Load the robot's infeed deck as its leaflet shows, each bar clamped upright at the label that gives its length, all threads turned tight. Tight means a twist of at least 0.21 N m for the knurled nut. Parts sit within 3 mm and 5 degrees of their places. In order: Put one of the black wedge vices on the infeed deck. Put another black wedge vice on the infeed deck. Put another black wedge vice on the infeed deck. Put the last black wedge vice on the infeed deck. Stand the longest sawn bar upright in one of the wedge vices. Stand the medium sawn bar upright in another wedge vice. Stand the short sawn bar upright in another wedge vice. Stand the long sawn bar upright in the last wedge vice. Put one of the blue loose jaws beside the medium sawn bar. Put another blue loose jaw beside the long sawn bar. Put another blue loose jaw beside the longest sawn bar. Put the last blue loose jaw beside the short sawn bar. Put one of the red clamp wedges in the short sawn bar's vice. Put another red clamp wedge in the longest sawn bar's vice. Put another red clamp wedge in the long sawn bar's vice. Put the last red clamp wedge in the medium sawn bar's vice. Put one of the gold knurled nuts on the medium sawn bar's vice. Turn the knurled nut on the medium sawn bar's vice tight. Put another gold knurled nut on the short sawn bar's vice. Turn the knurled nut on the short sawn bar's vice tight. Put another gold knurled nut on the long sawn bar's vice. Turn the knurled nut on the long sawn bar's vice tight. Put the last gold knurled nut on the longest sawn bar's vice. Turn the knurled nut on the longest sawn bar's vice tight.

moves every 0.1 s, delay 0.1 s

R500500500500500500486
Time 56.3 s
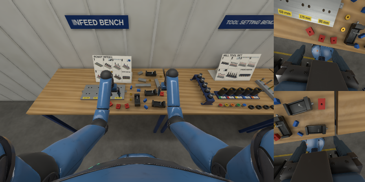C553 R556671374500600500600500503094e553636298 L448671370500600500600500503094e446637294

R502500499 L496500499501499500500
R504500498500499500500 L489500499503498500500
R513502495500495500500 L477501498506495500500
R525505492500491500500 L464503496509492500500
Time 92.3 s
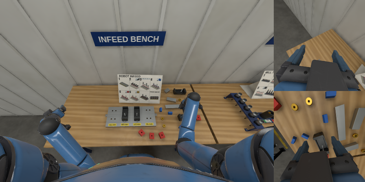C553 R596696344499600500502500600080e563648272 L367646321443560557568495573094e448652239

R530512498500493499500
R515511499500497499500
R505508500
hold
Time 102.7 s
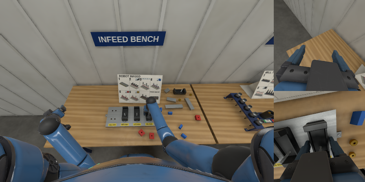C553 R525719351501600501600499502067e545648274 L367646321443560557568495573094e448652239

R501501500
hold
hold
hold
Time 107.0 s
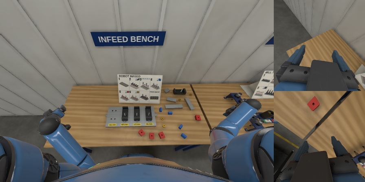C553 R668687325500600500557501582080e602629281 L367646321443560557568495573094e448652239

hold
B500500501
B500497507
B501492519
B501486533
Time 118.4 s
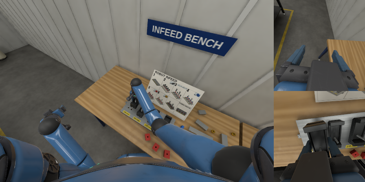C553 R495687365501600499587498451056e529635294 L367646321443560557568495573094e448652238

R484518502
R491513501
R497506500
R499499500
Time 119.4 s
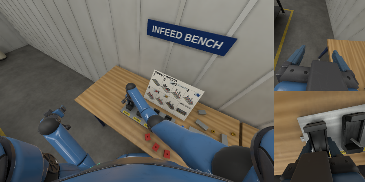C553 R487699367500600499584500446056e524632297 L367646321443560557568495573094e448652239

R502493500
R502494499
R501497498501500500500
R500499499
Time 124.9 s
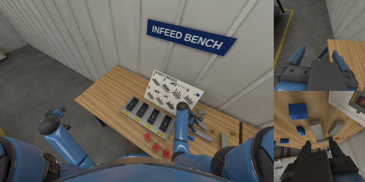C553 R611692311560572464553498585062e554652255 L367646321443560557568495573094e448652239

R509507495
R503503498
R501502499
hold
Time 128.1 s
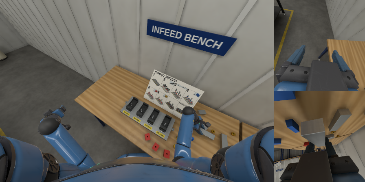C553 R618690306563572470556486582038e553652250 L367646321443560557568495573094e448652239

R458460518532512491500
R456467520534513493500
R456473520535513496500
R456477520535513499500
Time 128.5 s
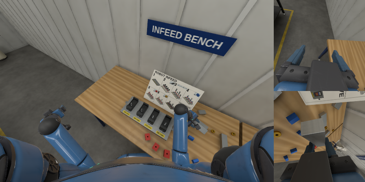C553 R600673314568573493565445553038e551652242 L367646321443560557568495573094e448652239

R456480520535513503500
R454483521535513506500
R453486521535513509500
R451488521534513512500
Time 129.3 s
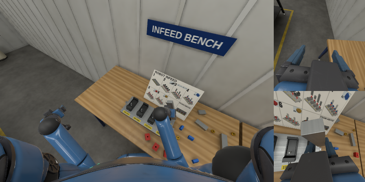C553 R557663332553573543584460464038e555652239 L367646321443560557568495573094e448652239

R446517522522510521500
R460520519515507517500
R476520515509504511500
R490515510505502505500
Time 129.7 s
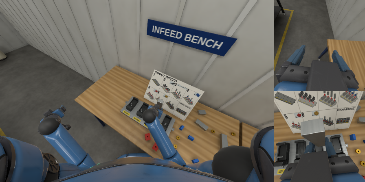C553 R538670341540572557584496447038e555652242 L367646321443560557568495573094e448652239

R497508505
R500503502
hold
hold
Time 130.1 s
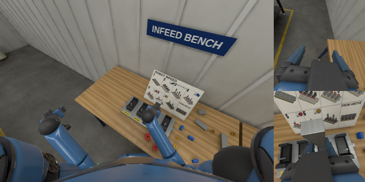C553 R536674343539571558584499446038e554652243 L367646321443560557568495573094e448652239

R500500500
R500501500
R501503501
R502504501
R502504501501500500500
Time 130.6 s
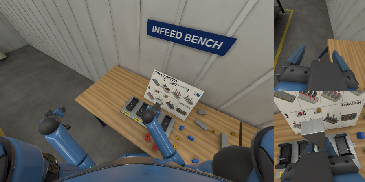C553 R537675343539571558584499446038e554652243 L367646321443560557568495573094e448652239

R501503501
R501503501
R500503501
R500504500
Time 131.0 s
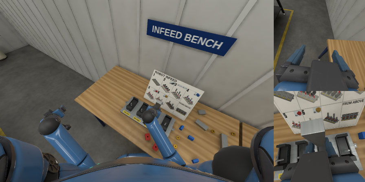C553 R537677344538571559584500445038e554652242 L367646321443560557568495573094e448652239

R500504500
R500504500
R500504500
R500503499
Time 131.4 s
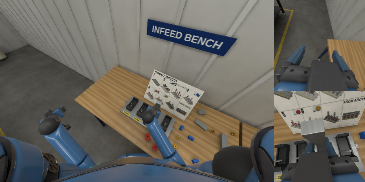C553 R537679344539571559584500445038e554652242 L367646321443560557568495573094e448652239

hold
hold
hold
R500499500500500500500
hold
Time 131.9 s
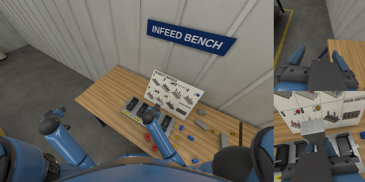C553 R537680344539570559584500445038e555652242 L367646321443560557568495573094e448652239

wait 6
R500500500500500500511
hold
hold
hold
hold
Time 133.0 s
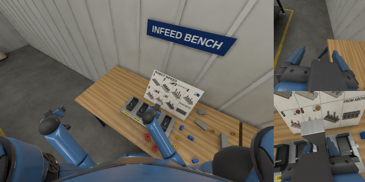C553 R537680344539571559584500445049e555652242 L367646321443560557568495573094e448652239

hold
R499498497
R496494494499500500500
R492486487
R489478481
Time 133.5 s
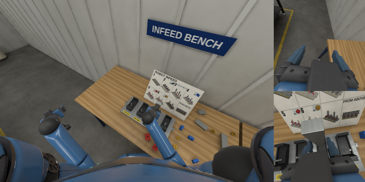C553 R537679343539571559584500446049e555652241 L367646321443560557568495573094e448652239

R493476478500501501500
R502480478499502501500
R519490480495507504500
R536501482492513508513
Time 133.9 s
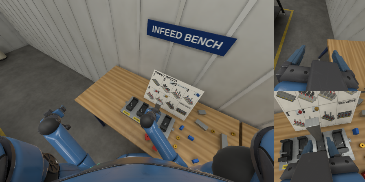C553 R534670334539572558583500445049e558652239 L367646321443560557568495573094e448652239

R550509483489518512500
R556513483487522515500
R555514484488525517500
R552514486489526518500
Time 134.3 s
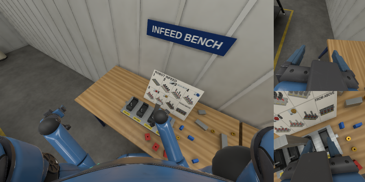C553 R554673327537586536566503425058e555651235 L367646321443560557568495573094e448652239

R550513487491526520500
R549513488495527521500
R549513489499528521500
R550512491503529521500
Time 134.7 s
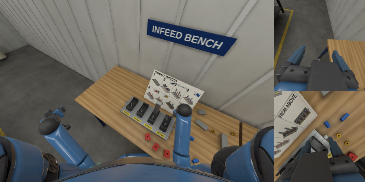C553 R576679321517598513531507405062e551652241 L367646321444560557568495573094e448652239

R551511492505529522500
R551511492507530522500
R551511493507530522500
R551511493507528523500
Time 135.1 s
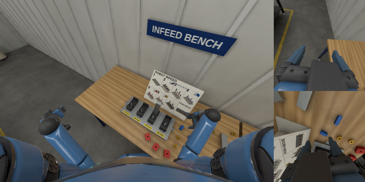C553 R598684317489598518483516403062e554652250 L367646321444560557568495573094e448652239

R554510493507526525500
R557510493507524526500
R556510493507520525500
R552510493506515521500
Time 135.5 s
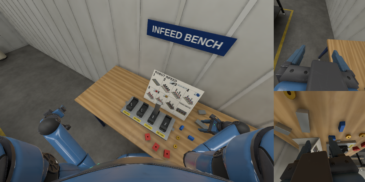C553 R622689314464585537441510420062e572649257 L367646321444560557568495573094e448652239

R541510496505511515500
R526512501503507508500
R512512504502504503500
R502508505
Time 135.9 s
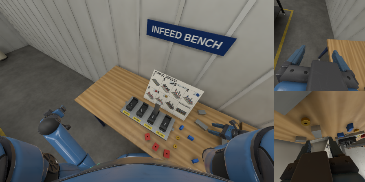C553 R639694313452571551427499432062e591642259 L367646321443560557568495573094e448652239

R499504503
R499502502
R499501501
hold
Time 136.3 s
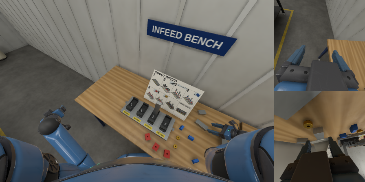C553 R640696314452571553426500433062e593641260 L367646321443560557568495573094e448652239

hold
hold
R498503502
R495506505
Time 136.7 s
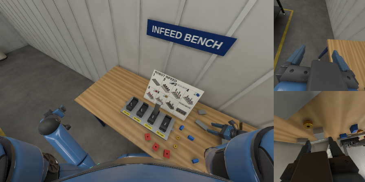C553 R640696314452571552426500433062e593641260 L367646321443560557568495573094e448652239

R491511508
R489516511
R489516512
R490513510
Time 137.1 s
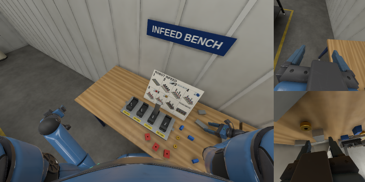C553 R637701317452571552426500433062e591642261 L367646321443560557568495573094e448652239

R493509506
R497505504
R499502502
hold
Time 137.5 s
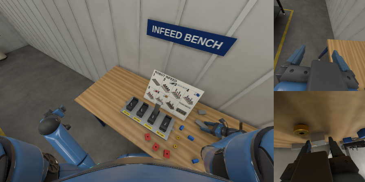C553 R634705321452571552426500433062e590643262 L367646321443560557568495573094e448652239

hold
R500499500500500499460
R500499500500500499460
R500500500500500500460
hold
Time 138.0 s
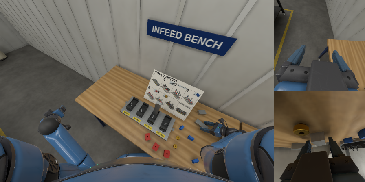C553 R634705321453571552426500433062e589643262 L367646321443560557568495573094e448652239

R500500499500500500460
R500500499500500500462
hold
R500500500
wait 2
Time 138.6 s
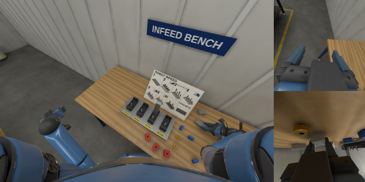C553 R634706321453571552426500433038e590643262 L367646321443560557568495573094e448652239

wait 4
R500496500
R500491500
R499480499
R496469498500498498500
R488461495497492492500
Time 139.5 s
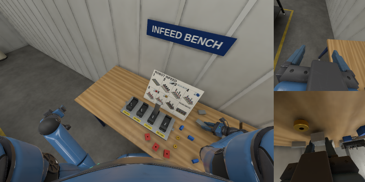C553 R633701321453571552426500433038e588643261 L367646321443560557568495573094e448652239

R480459493494487485500
R476463494496486478500
R474468496499487473500
R471473497500484472500
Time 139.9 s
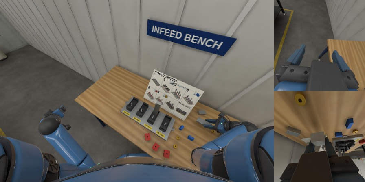C553 R626685318464584541438511422038e577648259 L367646321443560557568495573094e448652239

R468476498498480472500
R466480500496477474500
R465484501495475476500
R463488502494474477500
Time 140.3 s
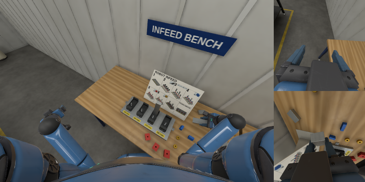C553 R613674317492594532472529408038e560652254 L367646321443560557568495573094e448652239

R462490503493473478500
R460492503492472480500
R457493504492472481500
R457495507497473480500
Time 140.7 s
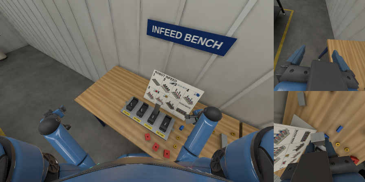C553 R596670318514596522521519404038e551652246 L367646321443560557568495573094e448652239

R457497509504473479500
R457501509509474480500
R457505509510475481500
R459512509510478483500
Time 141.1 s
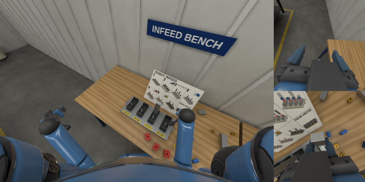C553 R577669322534588534561507421038e550651229 L367646321443560557568495573094e448652239

R462517508510481486500
R472521508508486491500
R483522509505491495500
R493516507503496497500
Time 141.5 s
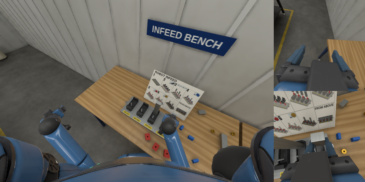C553 R561676326539573556582500443038e560647217 L367646321443560557568495573094e448652239

R499508504501499499500
R500504501
R500501500
hold
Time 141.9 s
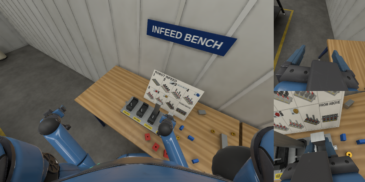C553 R560681328539571559584499446038e561647217 L367646321443560557568495573094e448652239

hold
hold
R500500500
R501502501
R502504502
